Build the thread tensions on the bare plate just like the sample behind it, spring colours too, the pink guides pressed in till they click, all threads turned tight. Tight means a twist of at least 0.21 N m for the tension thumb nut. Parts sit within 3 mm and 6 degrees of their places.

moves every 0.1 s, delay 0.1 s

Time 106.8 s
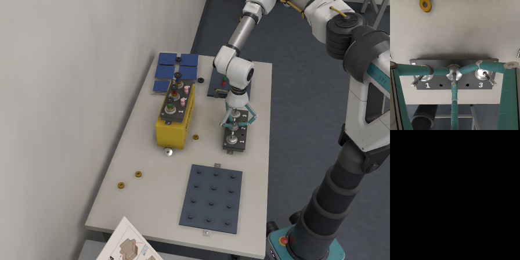C548 R544762491500600500565500576028t500480666i518509667m482509666e578642558

R501499499t500502499i497498499m503498499
Rt500501500i499499500m501499500
Rt500499500i501500500m499500500
Rt500498500i501501500m499501500
Rt500497500i502501500m498501500
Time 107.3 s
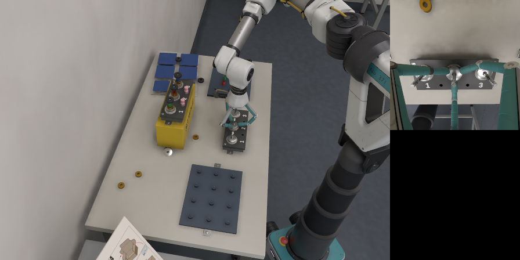C548 R543762491500600500565500576029t500479666i518509667m481510667e578642558

Rt500497500i503502500m497502500
Rt500497501i504503500m497502500
Rt500497501i503503500m498502500
R501496499
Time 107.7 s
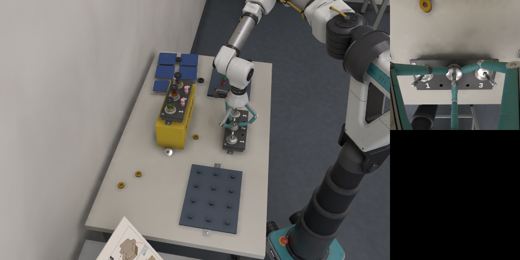C548 R543762491500600500565500576038t500475667i522512667m478512667e578642558

R500484498500499500500
R497470496500498500500
R486460489500495500500
R474457481500491499500
